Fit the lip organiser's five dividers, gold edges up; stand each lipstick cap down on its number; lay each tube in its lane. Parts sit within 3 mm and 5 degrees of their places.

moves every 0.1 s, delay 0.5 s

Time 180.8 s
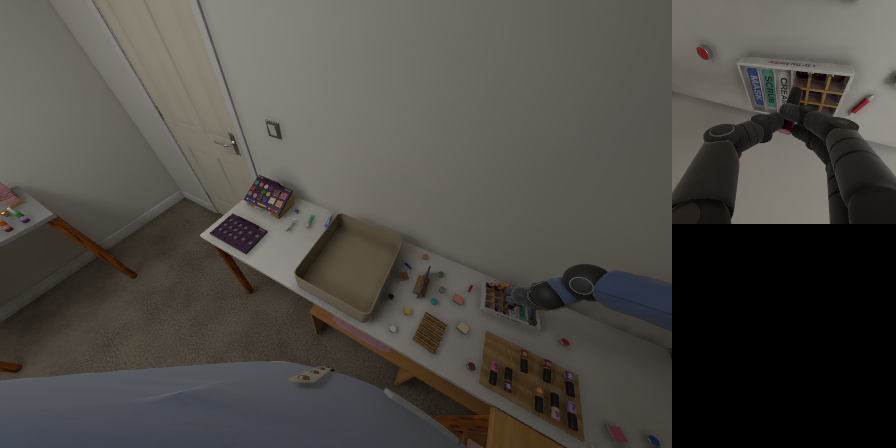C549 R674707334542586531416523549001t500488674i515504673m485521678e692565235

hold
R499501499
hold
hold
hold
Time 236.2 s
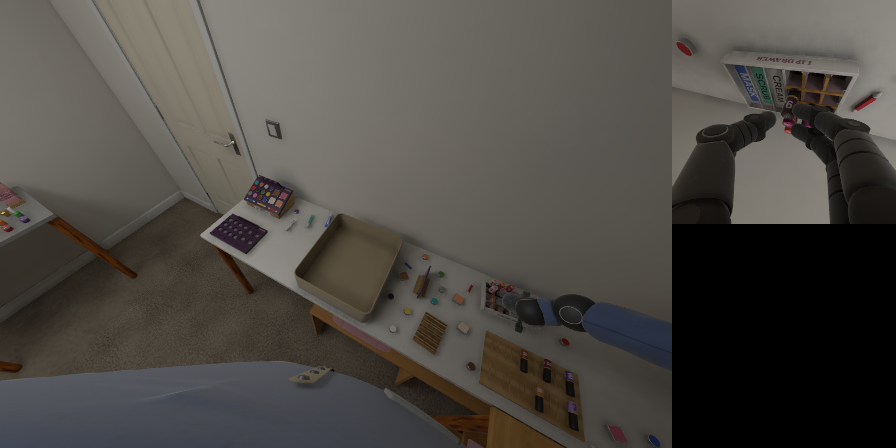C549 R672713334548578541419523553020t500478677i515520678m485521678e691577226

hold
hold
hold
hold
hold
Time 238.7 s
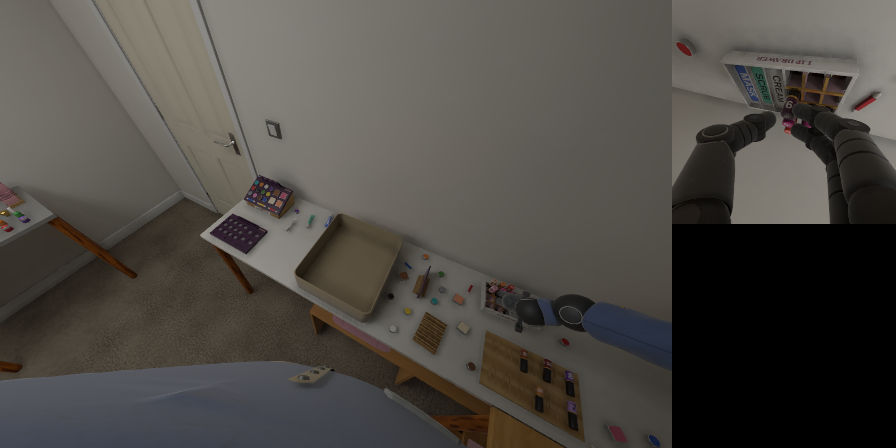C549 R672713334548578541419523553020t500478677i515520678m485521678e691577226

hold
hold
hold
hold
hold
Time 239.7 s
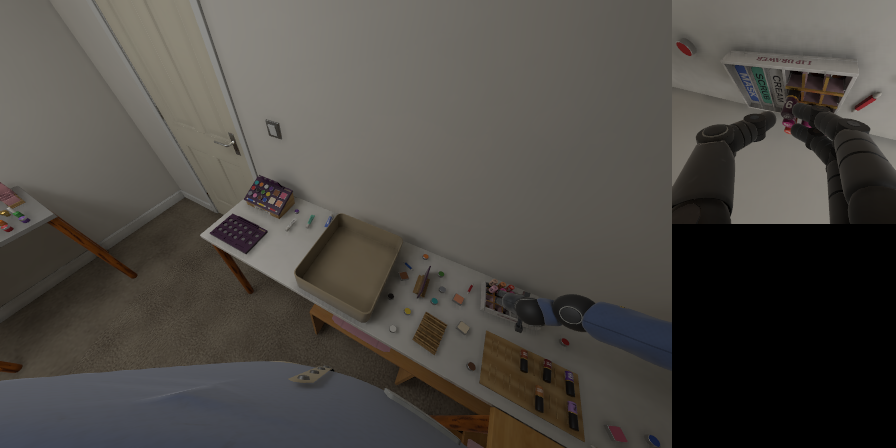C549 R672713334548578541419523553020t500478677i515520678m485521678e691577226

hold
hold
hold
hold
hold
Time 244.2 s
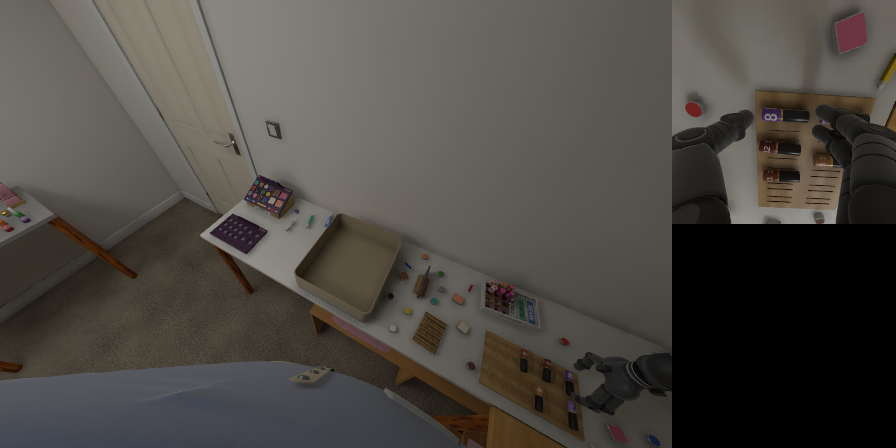C549 R701725271500600500450500414080t500448677i515551678m485551678e691561193

hold
hold
R496502501e502500511
R494507502500501499500e502503515
R495512503e502506516
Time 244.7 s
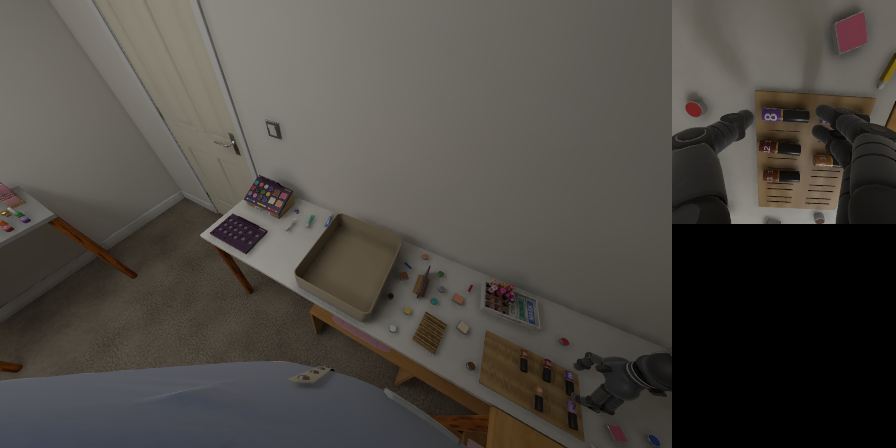C549 R701725271500600500450500414080t500448677i515551678m485551678e691561193

R497516499e501509514
R499512500500500500500
R499507498
hold
hold
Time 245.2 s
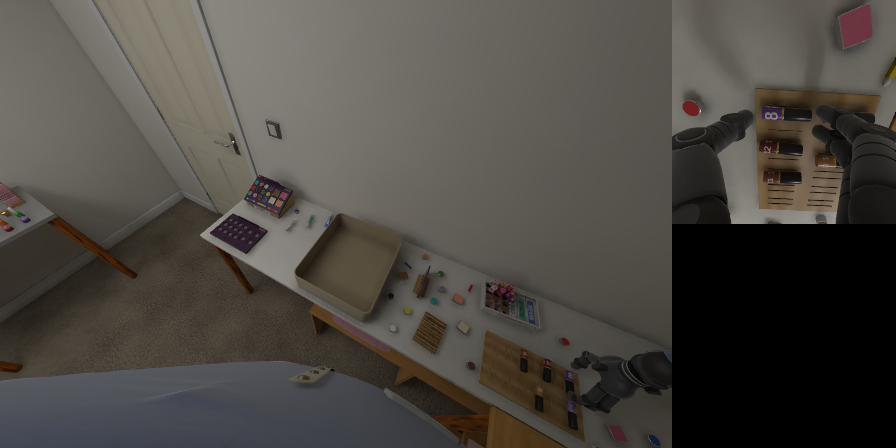C549 R699727272500600500449500414080t500448677i515551678m485551678e692561196

hold
hold
hold
hold
Rt500507500i500495500m500493500
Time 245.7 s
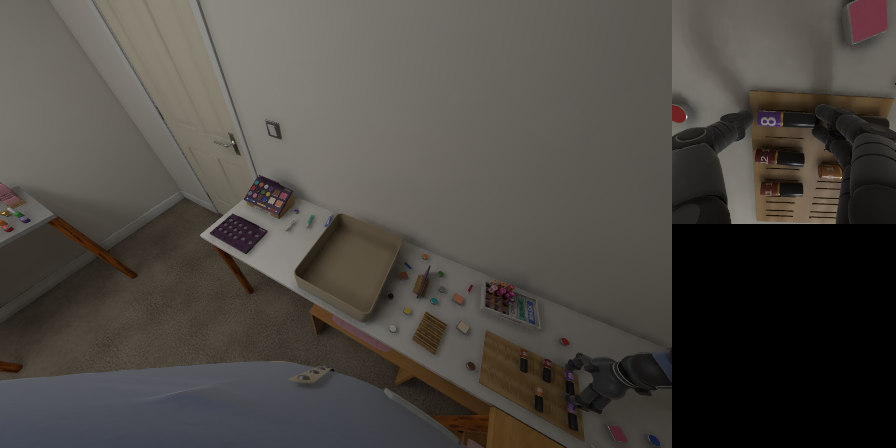C549 R699732271500600500449500414080t500448677i515551678m485551678e692563199

Rt500509500m500490500
Rt500505500i500495500m500495500
Rt500500499i500495500
Rt500503499i500498500m500498500
Rt500507498i500497499m500496499
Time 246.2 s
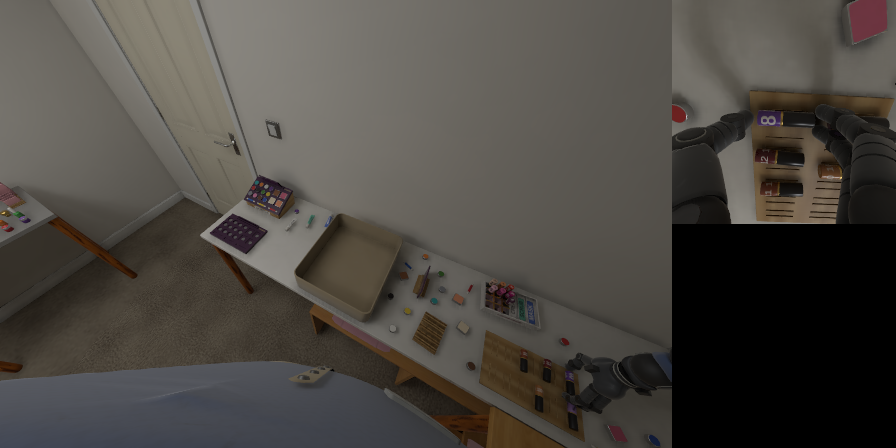C549 R699732271500600500449500414080t500448677i515551678m485551678e692563199

Rt500507499
Rm500496499
Ri500496500
hold
R498495500
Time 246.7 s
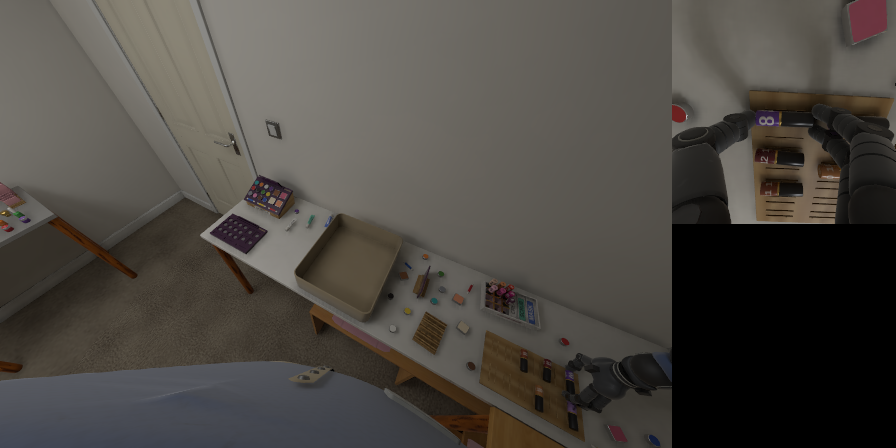C549 R699732271500600500449500414070t500453677i515546678m485545678e692563199

R498488500
R496481499
R490478498
R478479496
R461482493
R449488491
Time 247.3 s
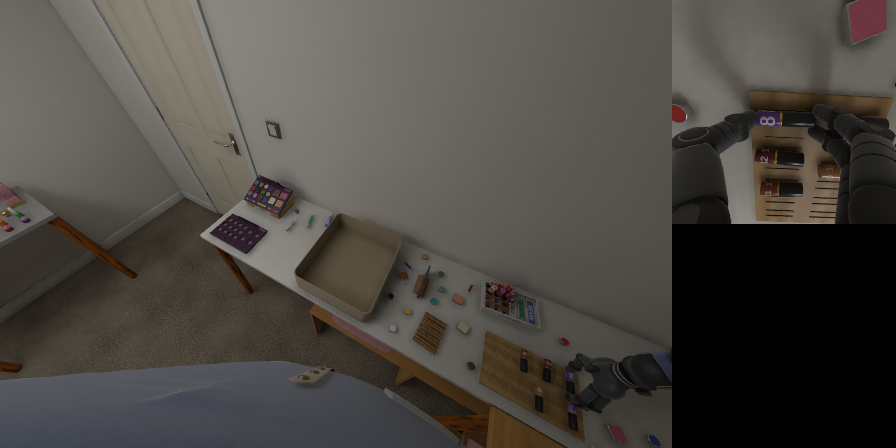C549 R699732271500600500449500414069t500455676i515547678m485545678e692563199

R445493490
R444496490
R446500490500499501500
R452504491
R463506493
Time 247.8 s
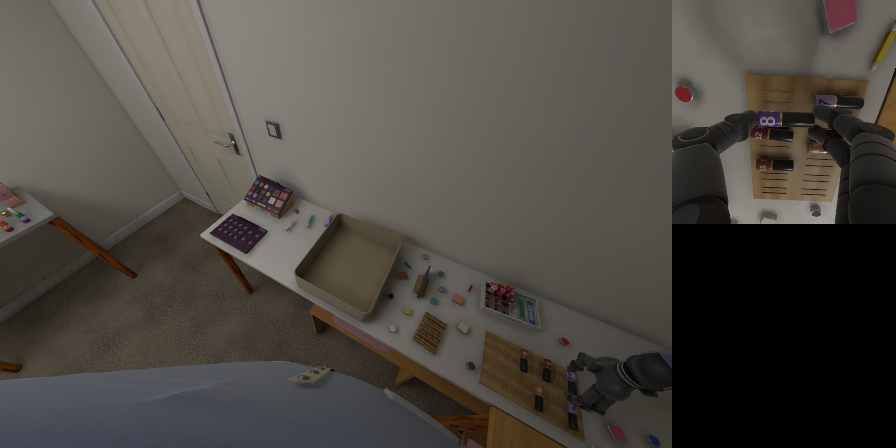C549 R691723270501600500449500414069t500455676i515547678m485545678e691560191

R475509495e502503512
R487513497e502503515
R495515500500500500500e502505513
R498515499e501508508
R499510499e500506507
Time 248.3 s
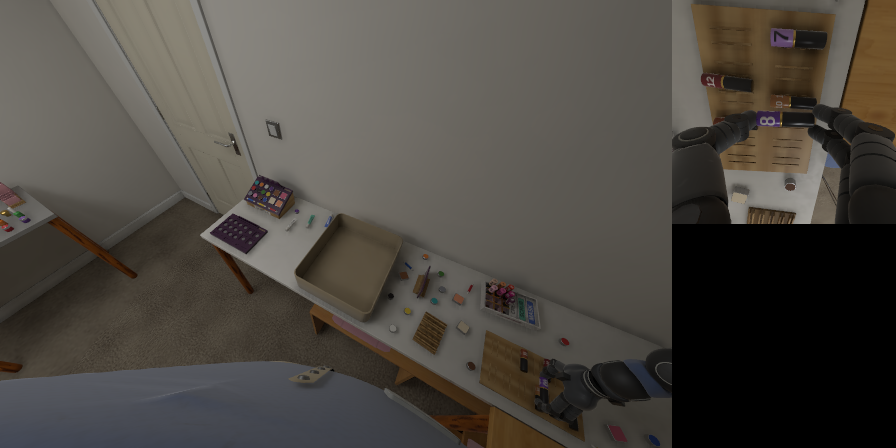C549 R664722266501600500450501413069t500455676i515547678m485545678e691561190

R499504499e500503503
hold
hold
hold
hold
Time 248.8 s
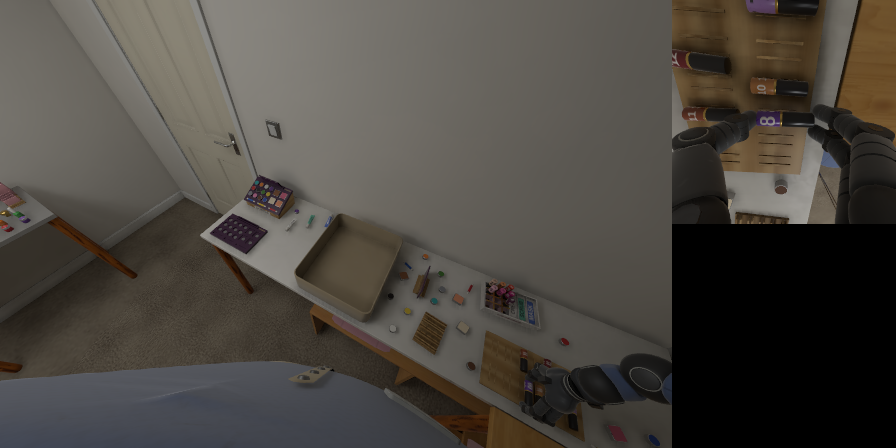C549 R657729264500600500450500414069t500455676i515547678m485545678e692564196

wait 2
R499501499
R499504499
R499504499
R499502500
hold
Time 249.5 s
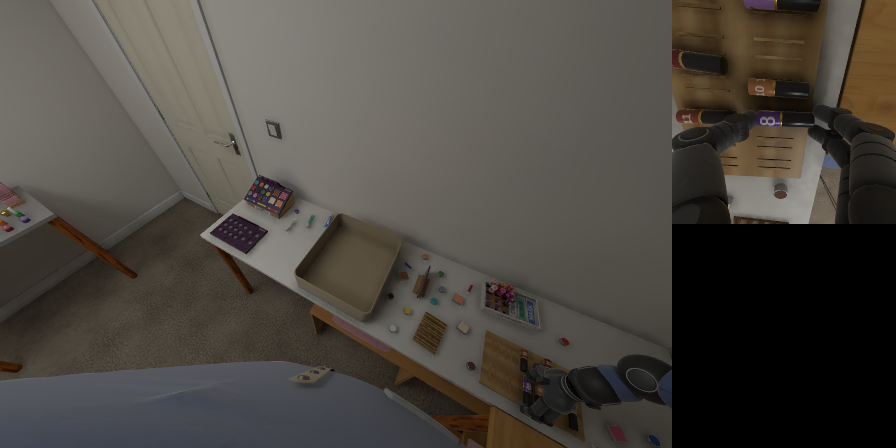C549 R657730264500600500450500413069t500455676i515547678m485545678e692565197

R499500499
hold
hold
Rt500502500i500498500m500498500
R498498499t500499500i500499500m500500501
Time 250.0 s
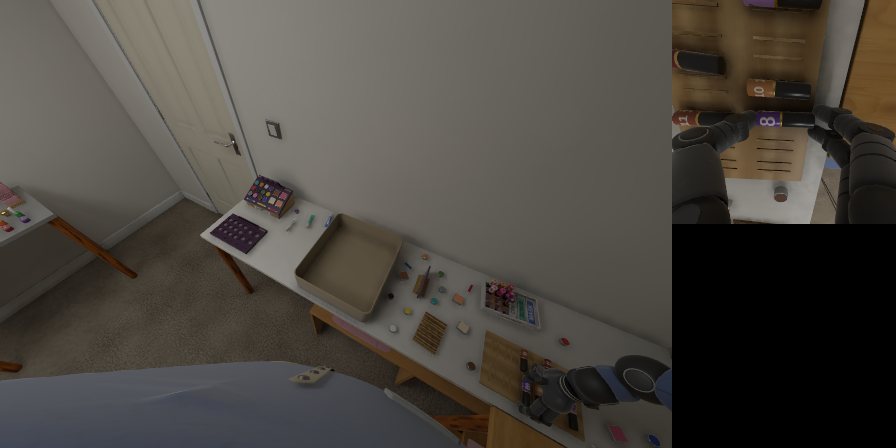C549 R657732264500600500450500414069t500455676i515547678m485545678e692565198

Rt500498500i500502500m500502500
R499498499t500497500i500503500m500503500
R499495499t500497500i500504500m500504500
R499491499m500503500
R499487499t500498500i500500499
R499485499i500499500
R498488500t500499500m500501500
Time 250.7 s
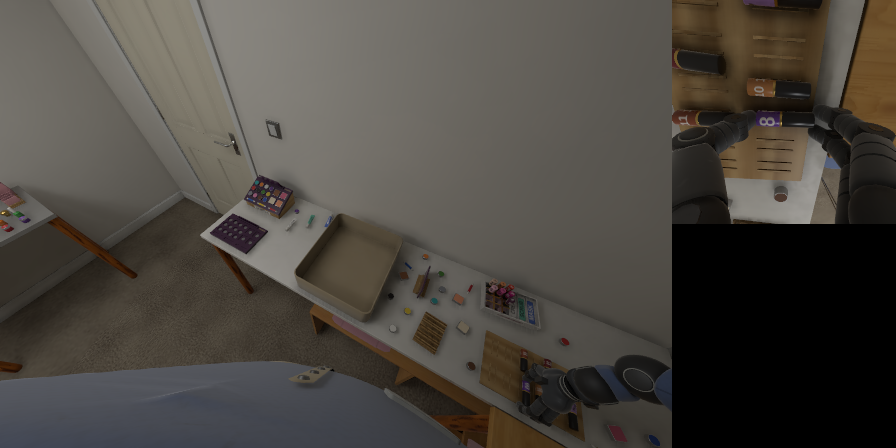C549 R657732264500600500450500414071t500453676i515548678m485545678e692565198

R498492500
R499495500
hold
hold
hold
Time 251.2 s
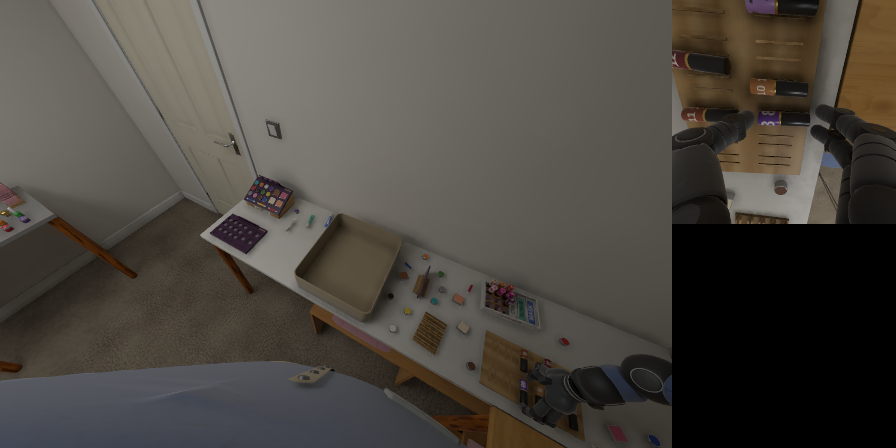C549 R657728264500600500450500413077t500450676i515550678m485549678e692564195

R499495500t500509500i500492500m500492500
R499491500499502501500t500512500i500488500m500488500
R500489502495508502500t500512500i500488500m500488500
R501490504490515504500t500512500i500488500m500488500
R501493506486521505500t500512500i500488500m500488500
R502494507483525505500t500512500i500488500m500488500e504505542
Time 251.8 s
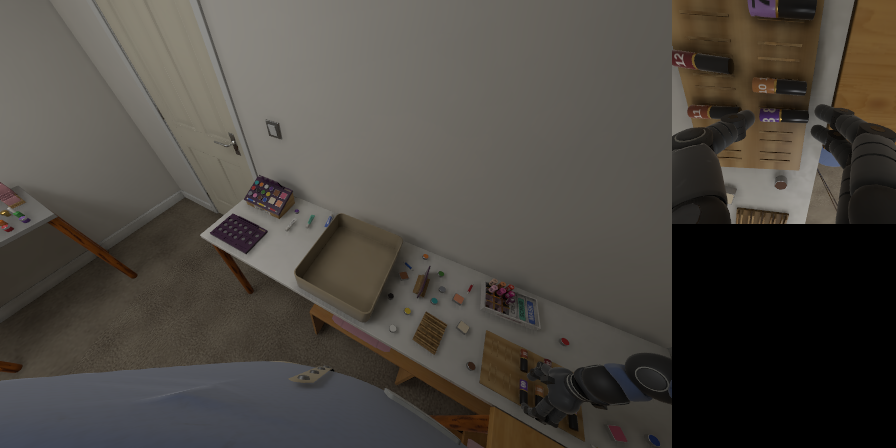C549 R657726264500600500450500413077t500450676i515550678m485549678e691563194

R502495507481526504500t500511500i500488500m500488500
R503495507480526503500t500502500i500498500m500498500
R502497506479525502500t500505499i500496499m500496499
R502498505478525500500t500501500i500499500m500499500
R502499505477524498500t500504499i500496499m500496499
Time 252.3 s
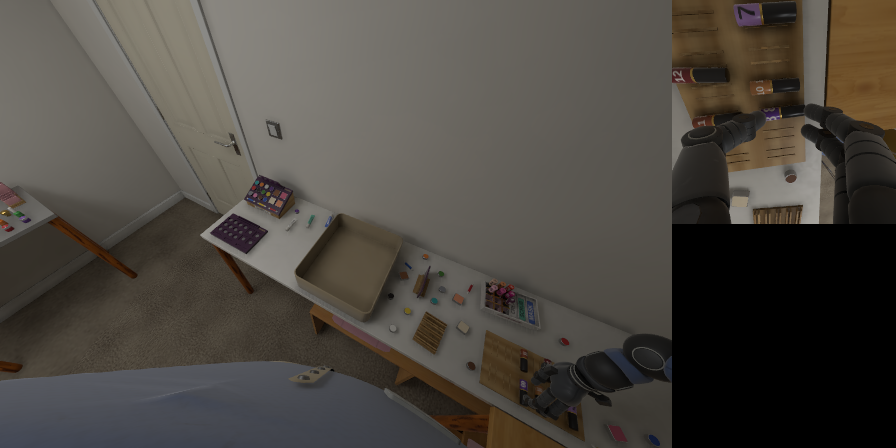C549 R658722265494599489435488425044t500467676i515534678m485533678e693563200

R502500506476523497500t500501500i500497500m500498500
R502501506476521496500i500499500m500499500e488520561
R502503506477519495500t500503499i500498499m500498499e485515566
R502502505480515495500t500499500i500500501m500500501e484511561
R501503503484511495500t500502500i500498500m500498500e484510551
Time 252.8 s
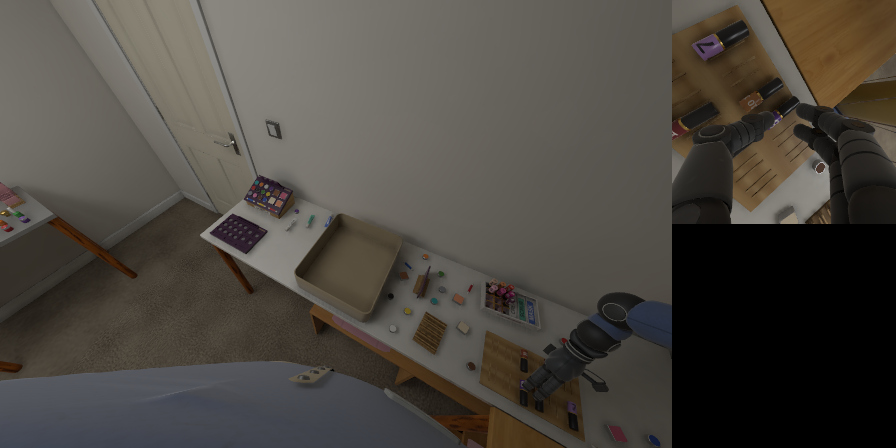C549 R659720267477590462411465470025t500477676i515524678m485524678e693568223

R500504501490507497500t500502500i500498500m500498500
R500504500495503498500t500500501i500499500m500499500
R500503498t500501500i500498500m500498500
Rt500498501i500500501m500500501
hold
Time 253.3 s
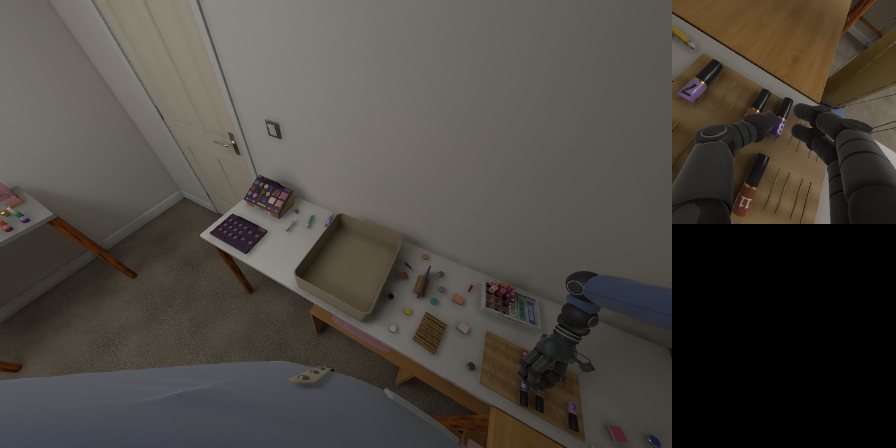C549 R661721269464571440407469518020t500479675i515521677m485521677e687575251

Ri500501500m500501500
hold
hold
R496503500
R494508501500499500500
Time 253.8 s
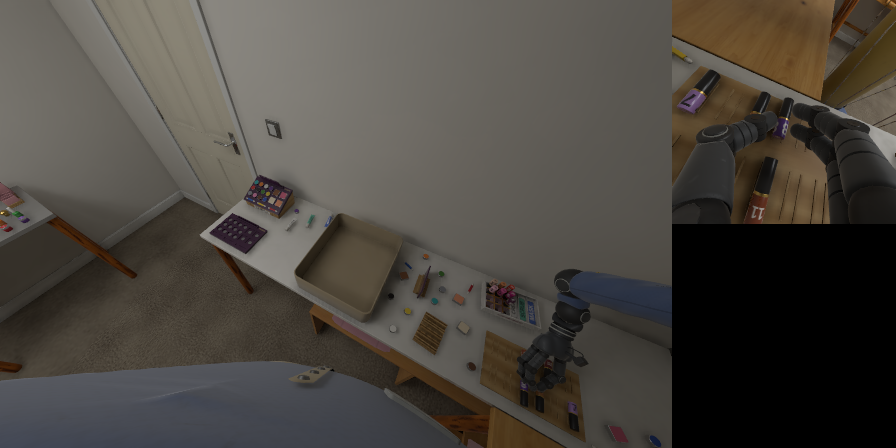C549 R661723270462566435407474527018t500479676i515520678m485520678e684578259

R495514501
R497517501e491513513
R498514499
R499507500
R499502499
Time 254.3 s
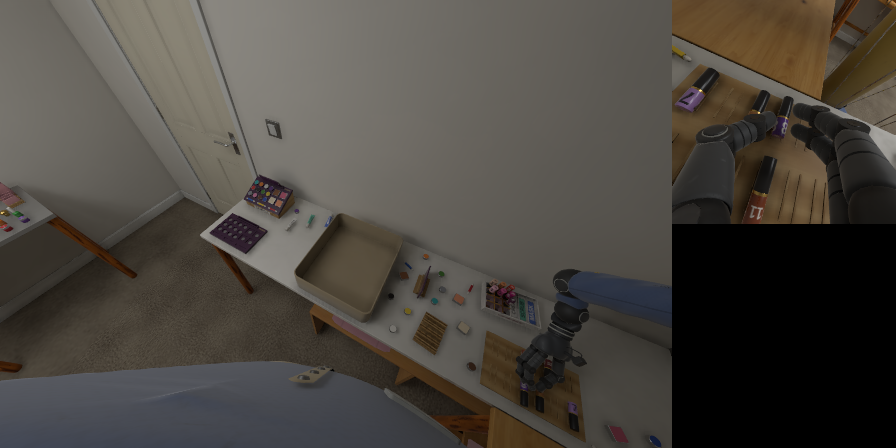C549 R661724270462566435407474527020t500478677i515521678m485520678e684579260

hold
hold
hold
R499500499
R499501499
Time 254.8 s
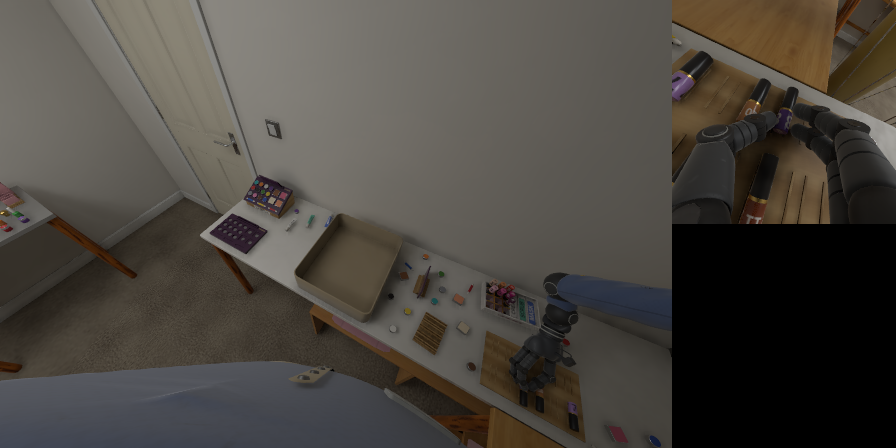C549 R660731270463566435407474527019t500479676i515521678m485520678e682583264

Rt500498500
hold
Rt500497501
hold
Ri500496500m500496500
Rt500498501i500495500m500495500
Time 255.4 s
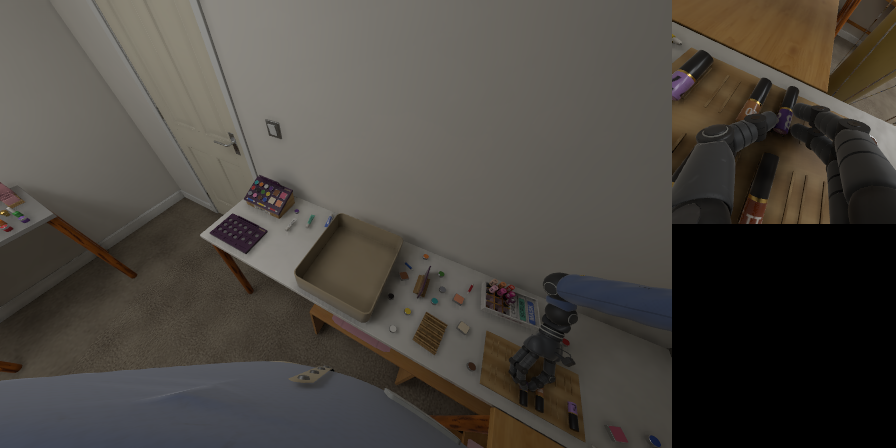C549 R660731271463566435407474526019t500479676i515521678m485520678e682584264

Ri500495500
Ri500496500m500494500
Rt500506498i500496498m500494498
Rt500513495i500492496m500489495
Rt500519492i500488494m500484493
Ri500490496
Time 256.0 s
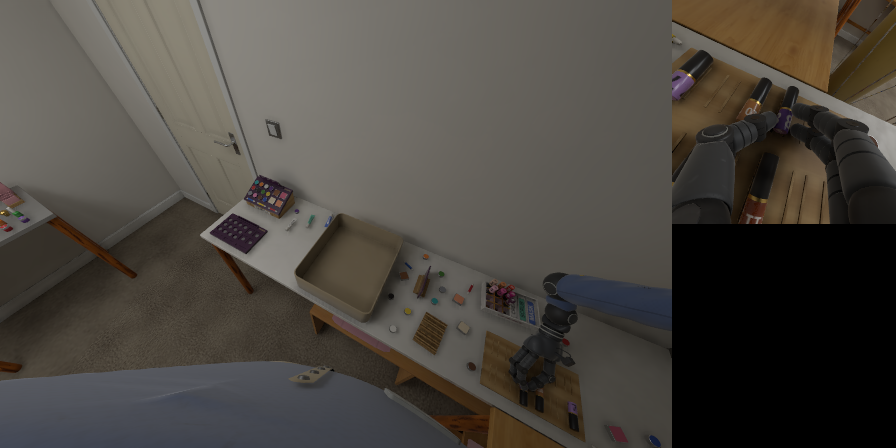C549 R660731271463566435407474526017t500479676i515518678m485520678e682584264

Ri500490496
R498500499
hold
hold
Rt500515494i500495499m500485495
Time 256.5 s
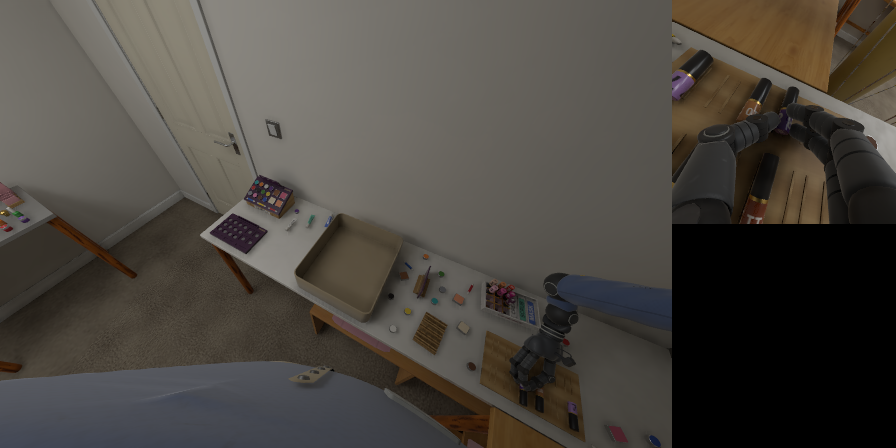C549 R660731271463566435407474527010t500483675i515512676m485517678e682584264

R498499499i500497499m500484494
R498497499
R497491499
R498483500t500511495i500500501m500484494
R499476501501500498500t500505498i500504502m500488496
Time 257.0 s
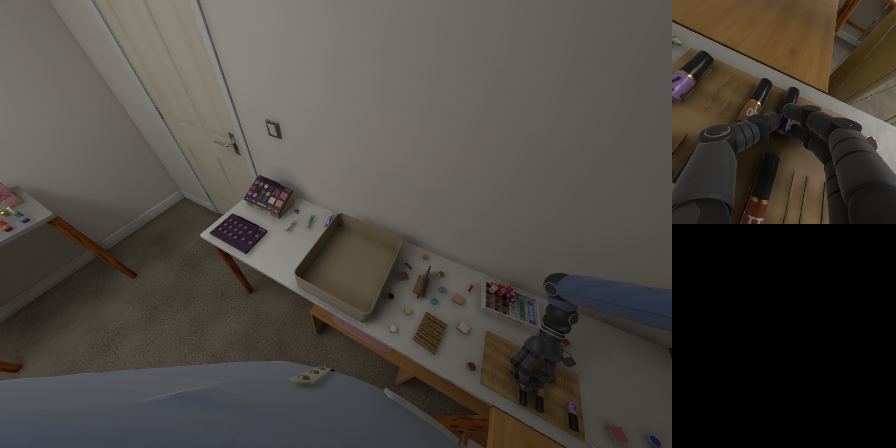C549 R660731271463566435407474527005t500484674i515505673m485517678e681584264

R499472505502500496500t500503499i500506503m500489497
R498471514505501491500m500490497
R499473525508502485500
R499475532511503480500t500506498e509473483
R499476534513504479500t500507498i500499500m500490497e508474484
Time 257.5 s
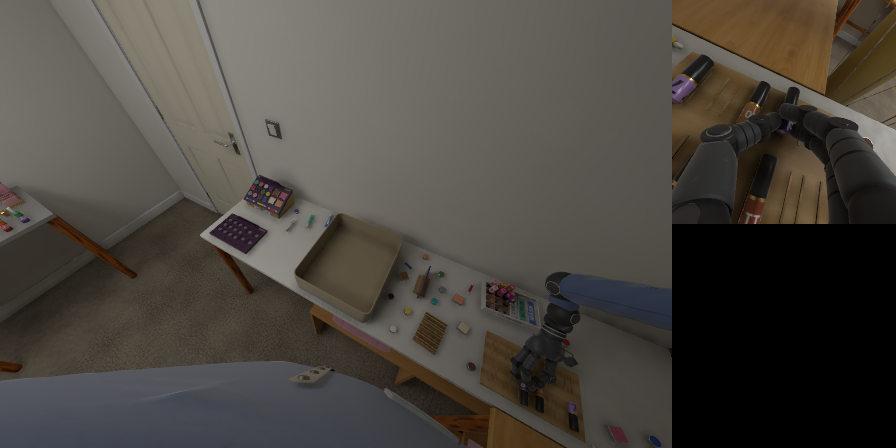C549 R660728270463566435407474526003t500485674i515503673m485519678e683582262

R498477535514505479500t500506498i500500501e506477487
R499478535515505479500
R499480535516505480500
R499482534516506481500t500507497i500499499m500489496
R499483535517506481500t500509497i500498499m500488496
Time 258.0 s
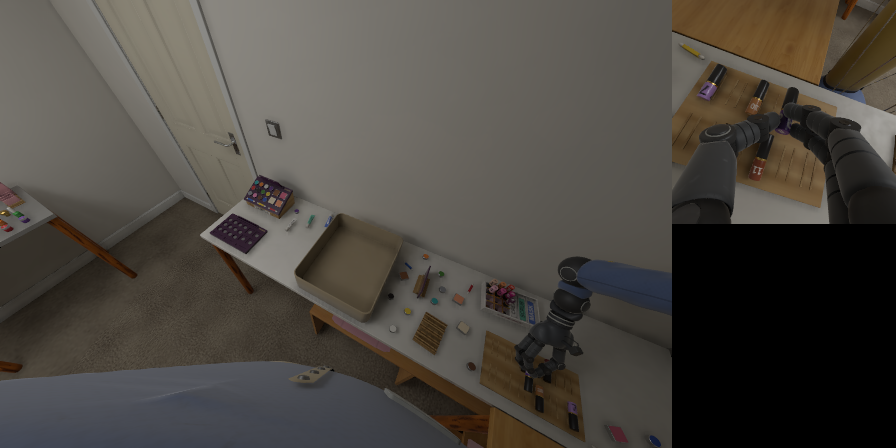C549 R661715280477579444404491526007t500483675i515508676m485518678e688568253

R499485534518506481500t500511496i500496498m500486495
R499488534519505482500t500512495i500496498m500485494
R499489534520505483500t500513494i500495497m500483493e499499505
R499491533520505484500t500514494i500495498m500481493e498502508
R499494533521505485500i500497499e496505511
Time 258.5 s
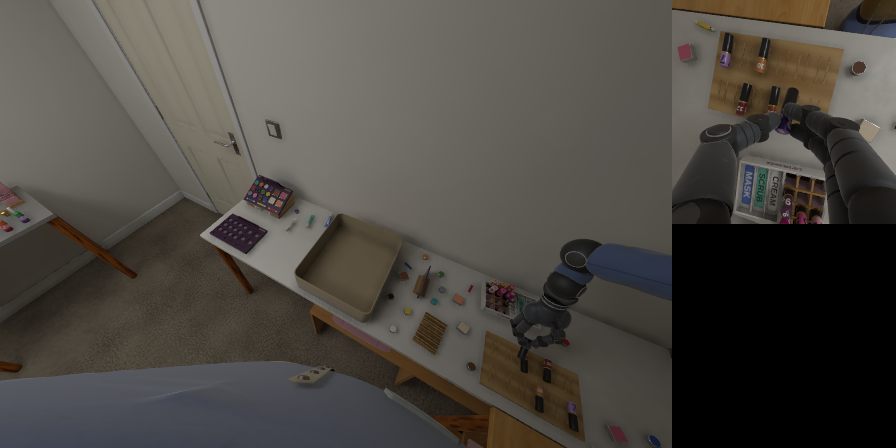C549 R662706299506595468409518537007t500484676i515508676m485518679e691559248

R499498533521505485500t500515493i500497499m500480492
R499500532521504486500t500514494i500499500
R499504529520503488500
R499509524517502490500t500512495i500501500m500482493
R500514516512502493500t500511496i500501501m500483494e495517509
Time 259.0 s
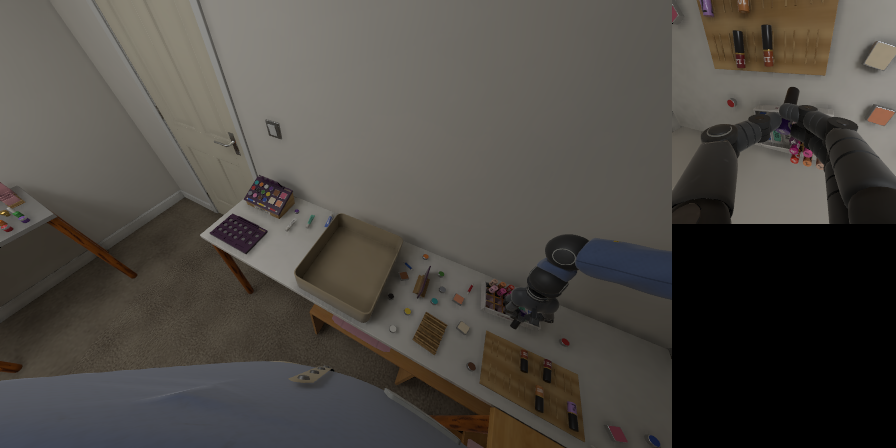C549 R663700318534594498421530554003t500485675i515502673m485518679e690558251

R499518509508501496500i500502501m500484494
R499519503504500498500t500510496m500483494e499516496
R498517499t500509496m500485494e501520488
R499510498t500508497i500502501m500486495e501513489
Rt500506498i500504502m500487496e501505493
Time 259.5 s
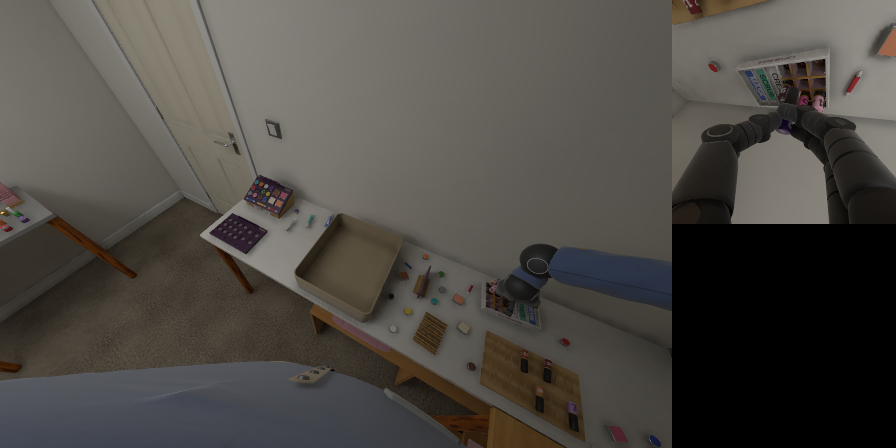C549 R665701335555580525433525570002t500485675i515501673m485518679e687565259

R498499499t500502499i500506502m500490497
Rt500501499i500506502m500492497
Rm500491497
Rt500504499
Rt500507498i500499500m500491497
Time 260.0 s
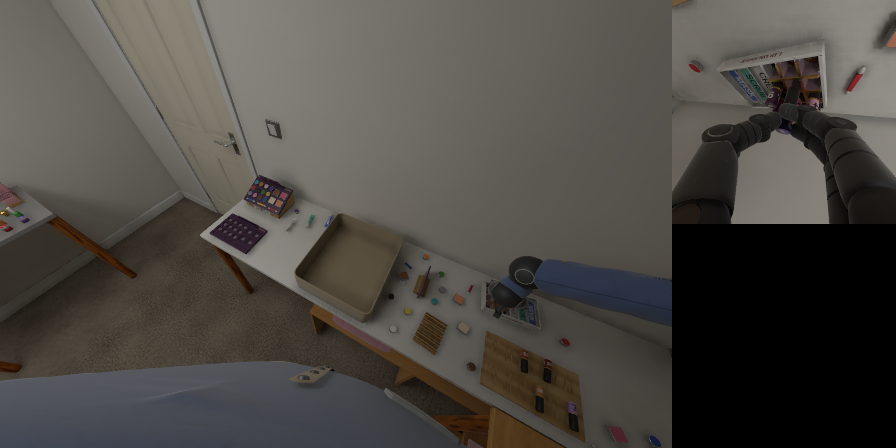C549 R665710338558576530434522572003t500485676i515503674m485519679e686573259

Rt500508497i500498499m500490496
hold
Ri500499500m500490497
R498499499t500506498
R498505498500500499500
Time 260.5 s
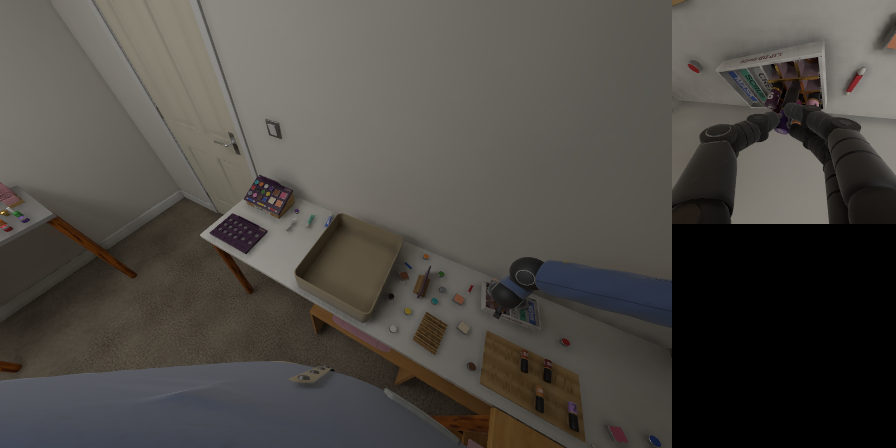C549 R665710338558576530434522572008t500482676i515509676m485517679e686573258

R498512498
R499517498i500501500m500491497
R499518499t500505498
R499514499
R498509500m500492497
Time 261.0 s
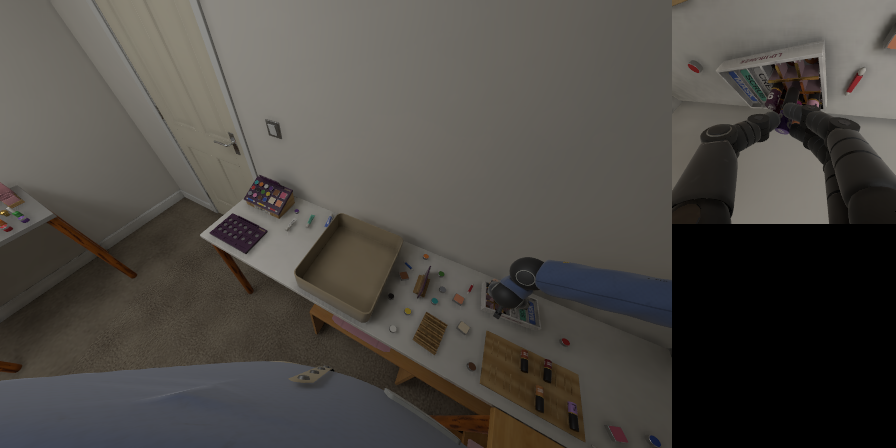C549 R665710338558576530434522572007t500483676i515508676m485518679e686573258

R498503500
R498501499e498498504
R498500499m500491497e499498502
Re499499501
hold
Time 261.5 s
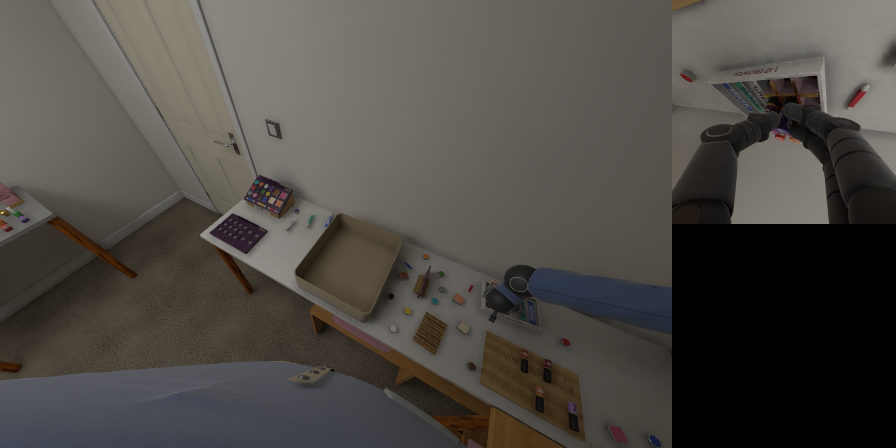C549 R665718337558576530434523572007t500483676i515509676m485517679e684578260

hold
Rt500503499m500496499
Rt500501500m500500501
Rt500498500i500502500m500502500
Rt500497500i500503500m500503500
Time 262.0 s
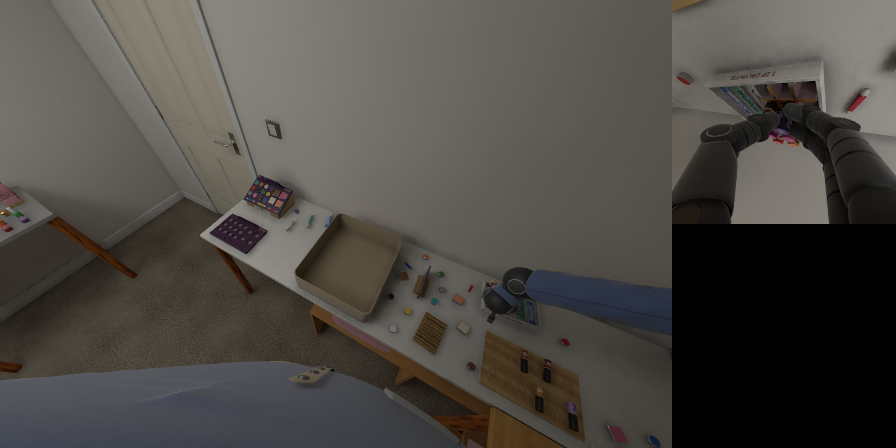C549 R665720337558575530434522572008t500483676i515509676m485517679e684578261

Rt500496500i500505500m500504499
hold
Ri500507501m500501499
Ri500506502
Ri500506502
Rm500499500
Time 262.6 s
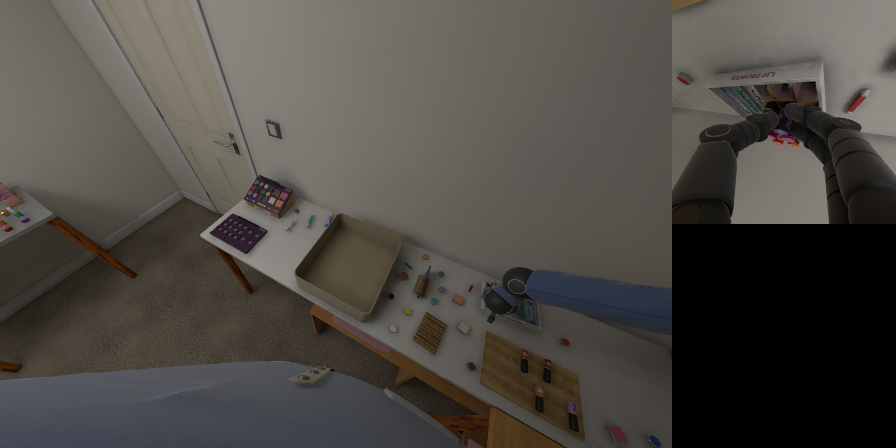C549 R665720337558576530434522572011t500481677i515510676m485519679e684578261

R499495500
R499490500
R498485499i500501500
R498481499
R498483500
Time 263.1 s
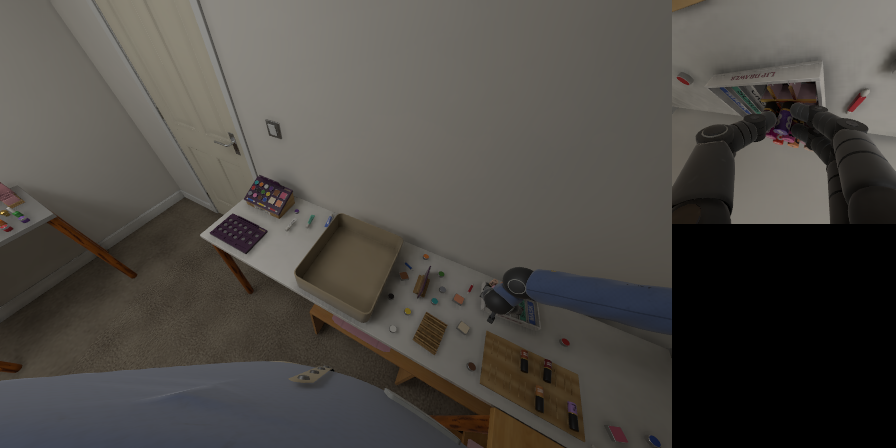C549 R665720337558576530434522572019t500478677i515518678m485521678e684578261

R499489500
R499495499
hold
hold
hold
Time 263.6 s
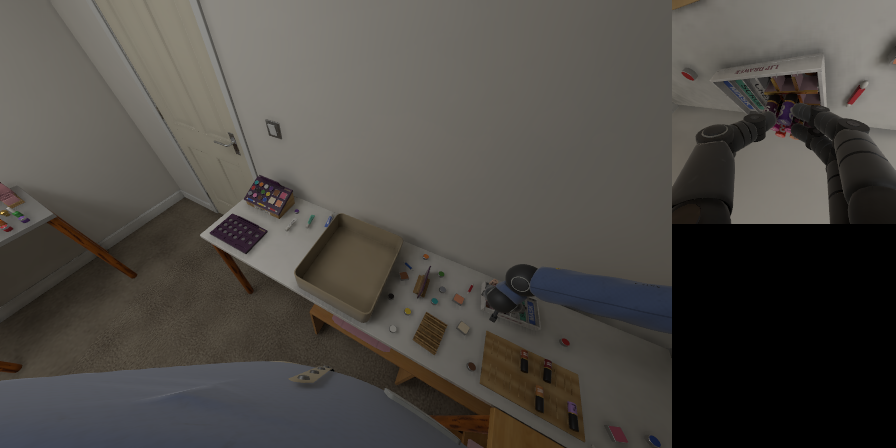C549 R665715337558576530434522572020t500478677i515520678m485521678e685576259

R500490494497500501500e503491497
R503483488493499503500
R507481477487498507500
R511486465482497510500
R515490459479497512500
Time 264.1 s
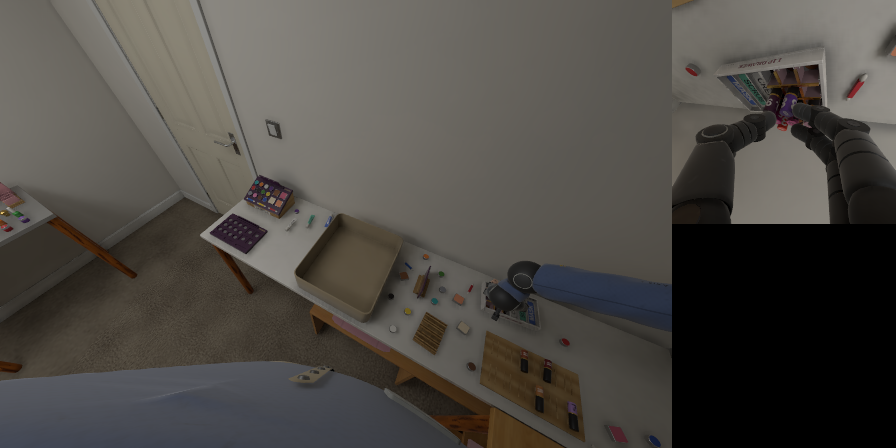C549 R665713337558576530434522572020t500478677i515520678m485521678e686575258

R515495458478496514500
R515497459478496515500e507487475
R515500458479495516500e505488479
R514502459480495517500
R515504458480495517500
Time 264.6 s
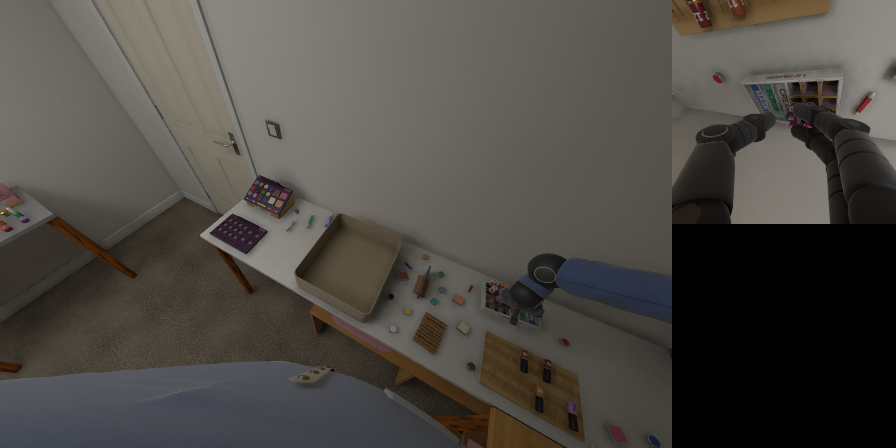C549 R668707326549586516429528564020t500478677i515520678m485521678e689568251

R515506458480495518500
R516508457481495519500
R516509458482495519500
R516510457483495519500
R515510457484496520500e496512518
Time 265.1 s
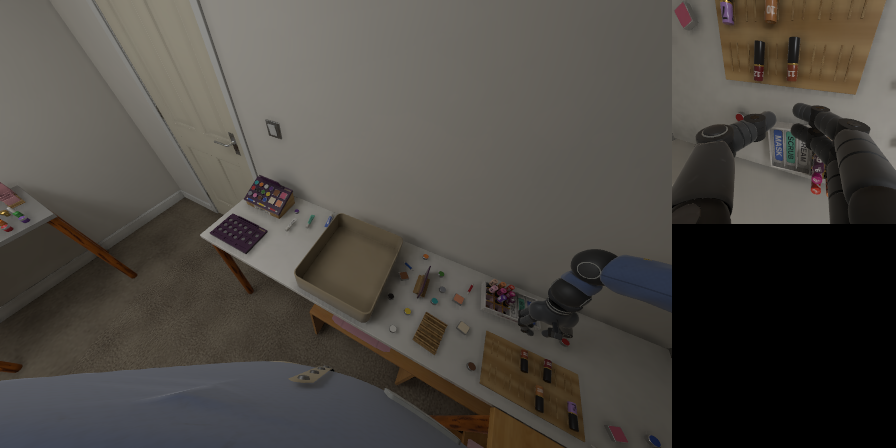C549 R676708304523596486416527546020t500478677i515520678m485521678e692561238

R516511456484496521500
R515510459486496521500
R514511459486496521500
R512511463488497518500e486528538
R510511471491498515500e484525541
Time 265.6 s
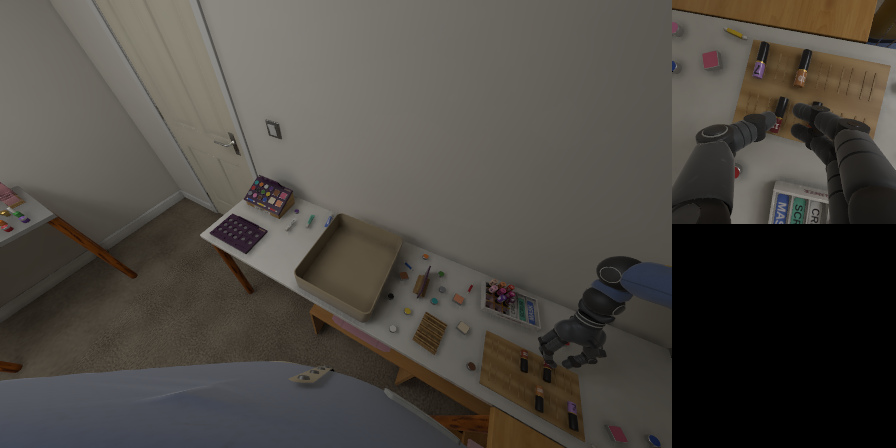C549 R683713281493590457406508532020t500478677i515520678m485521678e692563236

R507509480494499510500e486523535
R503507489497499505500e489518525
R500506494
R499505497
R499503499
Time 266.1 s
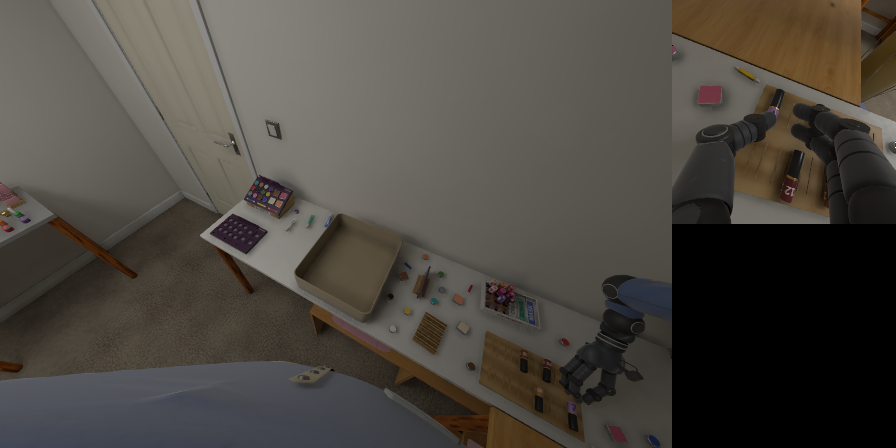C549 R689719260466570437406479528020t500478677i515520678m485521678e688574249

R499500500
R499499500500500500500
hold
R498498499
hold
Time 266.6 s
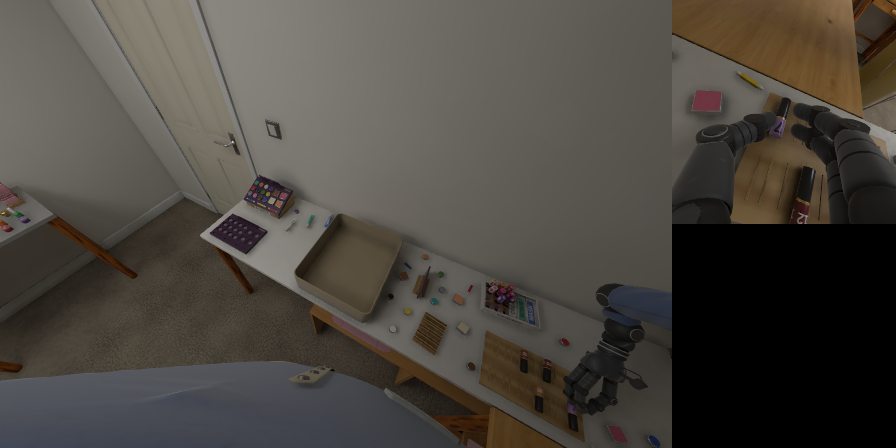C549 R691723256461565434408473528020t500478677i515520678m485521678e685579257

hold
hold
R498503498
R498509497
R498515497499499500500
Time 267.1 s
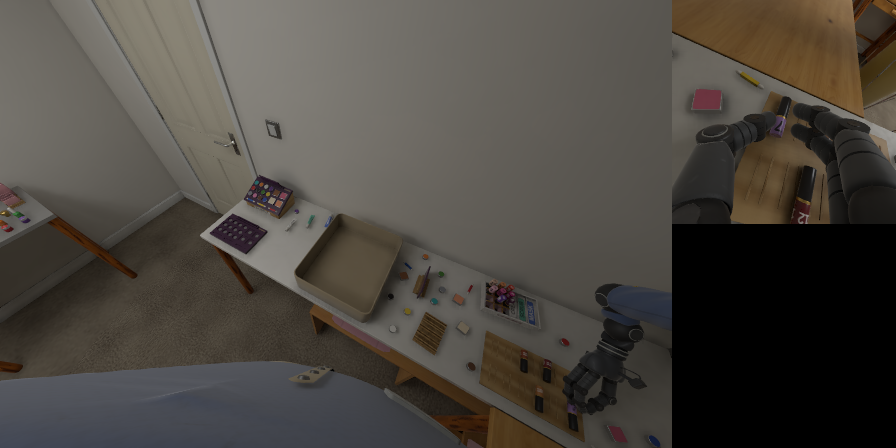C549 R691724256461565434408473528020t500478677i515520678m485521678e684580258

R498517499
R498513500
R498507499
hold
hold
hold
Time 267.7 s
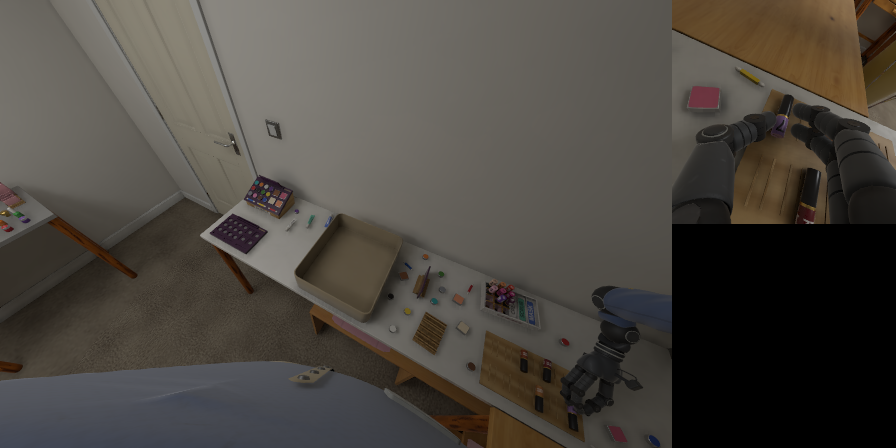C549 R691728255461564434408473528020t500478677i515520678m485521678e683583260

R499499499t500504500i500496500m500495500
Ri500495500m500494500
Rt500505500i500495500
Rt500502499i500498499m500496498
Rt500509496i500494497m500491496
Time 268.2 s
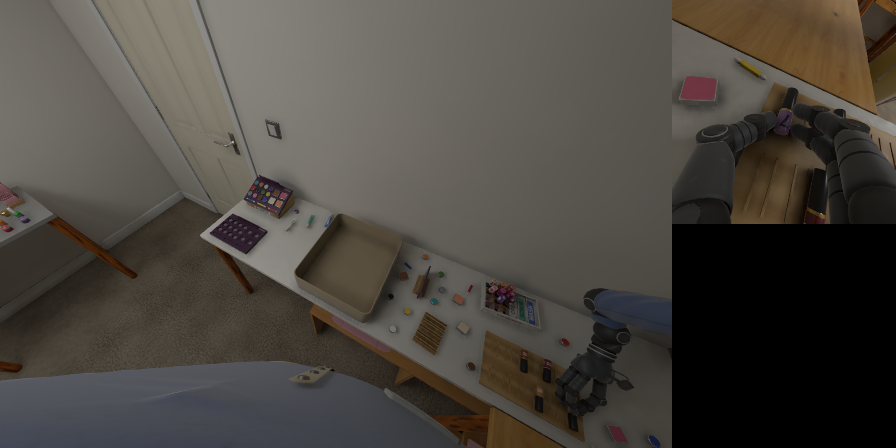C549 R691732255462564433408474528019t500479676i515520678m485521678e681587262

Rt500516493i500489495m500485494
Rt500517492i500489495m500484493
Rt500516493i500491497m500482493
Ri500493498m500481493
R498496499t500513495
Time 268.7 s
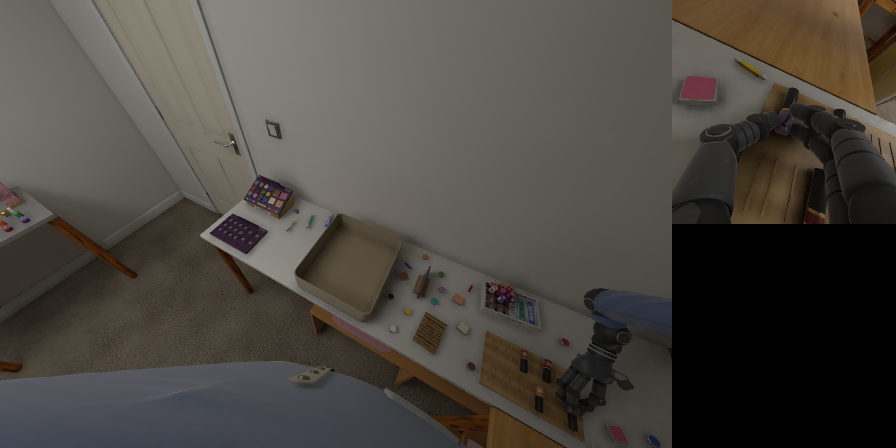C549 R691732255462564433408473528013t500482677i515516678m485519679e681587262

R498489499
R498481500501500499500t500509496i500501500m500481492
R496474505502501497500t500504499i500505502m500485495
R493471512502501493500t500501500i500507503m500487495
R487470524505502486500
